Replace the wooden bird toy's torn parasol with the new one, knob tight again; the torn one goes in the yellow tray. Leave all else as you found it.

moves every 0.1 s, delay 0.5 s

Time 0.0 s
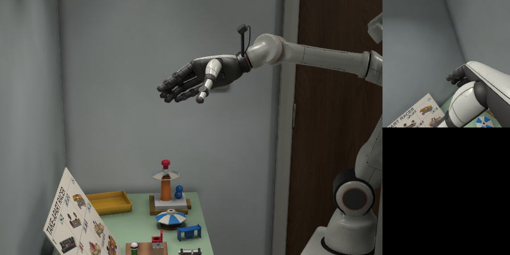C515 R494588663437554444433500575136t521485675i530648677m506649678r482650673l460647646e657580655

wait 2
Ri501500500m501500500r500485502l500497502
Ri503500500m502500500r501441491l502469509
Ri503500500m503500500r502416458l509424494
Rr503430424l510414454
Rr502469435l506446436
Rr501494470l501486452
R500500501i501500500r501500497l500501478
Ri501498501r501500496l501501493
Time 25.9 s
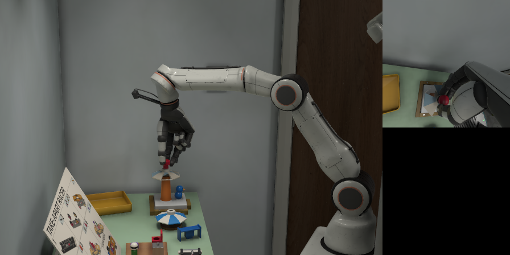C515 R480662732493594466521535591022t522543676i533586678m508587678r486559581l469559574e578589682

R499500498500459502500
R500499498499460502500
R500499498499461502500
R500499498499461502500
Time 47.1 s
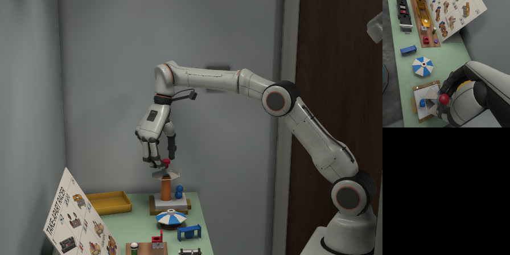C515 R480661732528594521427535441035t521539676i534595678m509595678r486559585l468558577e573596691

R501498502501537500500r500499502l500500502
R502499503501537500500
R502499502501536500500
R503499502502536501500
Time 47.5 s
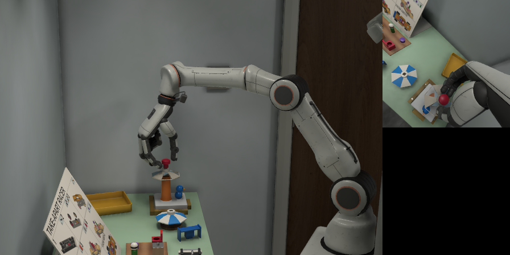C515 R480661732534594502407535490036t521538676i533595678m509595678r486558591l470555582e578591688

R503499502503536502500
R504498500504535503500
R503498499505534503500
R503498499507533503500
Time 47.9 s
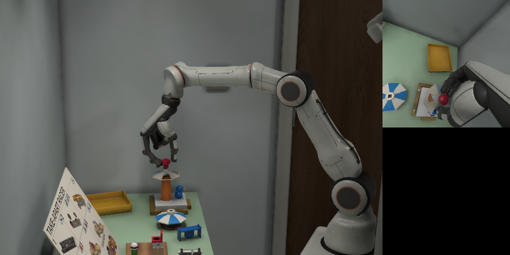C515 R480661732531594484416535541036t521538676i533595678m509595678r486557594l470555584e581588685

R503499499508534502500
R503499498510536501500
R503499497511539500500
R501499495511541498500
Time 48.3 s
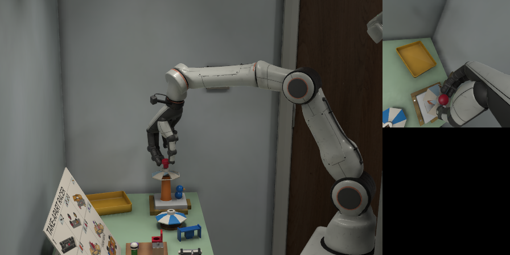C515 R480661732515596475447529580036t521538676i533595678m509595678r486557594l470555584e586585680

R501500495510542496500
R500501496509540495500
R499501498506536495500
R500501498503531496500
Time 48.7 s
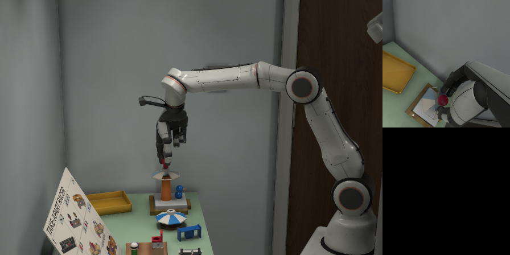C515 R480661732499599484497516599036t521538676i533595678m509595678r486557594l470555584e584585676

R501501500501525497500
R501500500500516499500
R501501500499507499500
hold
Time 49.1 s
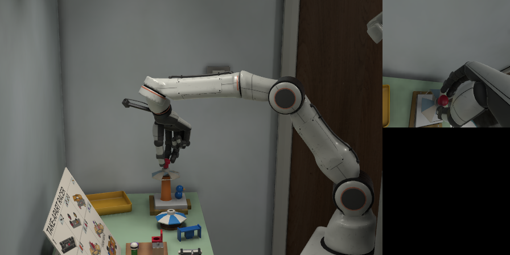C515 R480660732498600499554502584036t521538676i533595678m509595678r486557594l470555584e568595676

hold
R502500500500498500500m500499500
R502500500500497500500t500504500i500496500m500495500
hold
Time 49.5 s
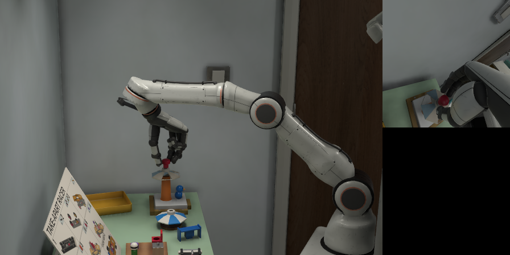C515 R480660732499600500574500568036t521538676i533595678m509595678r486557594l470555584e559605679

R501500500500498500500i500496500m500495500
R501500500500497500500t500503500i500496500m500495500
R501499500500494500500t500503500i500496500m500495500
R501499500500485501500t500503500i500496500m500495500
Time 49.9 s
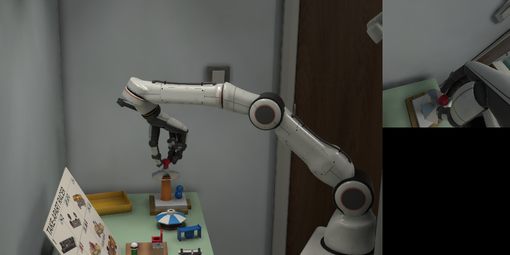C515 R480661732500600500572500569035t521538676i533595678m509594678r486557594l470555584e559605679

R501499499500476501500t500498500i500496500m500501500
R502499499500468501500t500501500i500501500m500499500
R502499499500464501500t500506498i500498499m500497498r500500499l501500499
R502498500500460501500t501511498i499496499m500494498r500500496l501501496
